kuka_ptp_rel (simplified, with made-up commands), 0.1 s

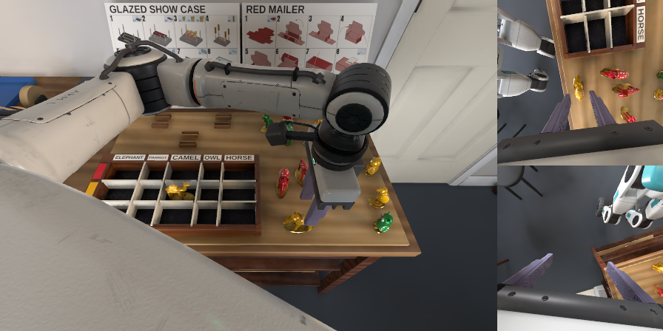R joints 103 83 -78 121 -76 110 -139, 332 -378 245, 0 0 -100, 0 100 0, 128. L joints 76 19 -80 107 79 -99 24, 383 27 98, 0 0 -100, 89 46 0, 45. Torso joints 337. Base. Head 27 53. Camera 136 34 518, 54 28 -79, 46 -89 0

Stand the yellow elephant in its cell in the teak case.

R: PTP_REL {A1 0.01, A2 -0.05, A3 0.01, A4 -0.01, A5 0.01, A6 0.02, A7 0.04}
L: PTP_REL {A1 -1.19, A2 0.29, A3 -0.92, A4 -0.02, A5 -1.43, A6 1.03, A7 -0.29}
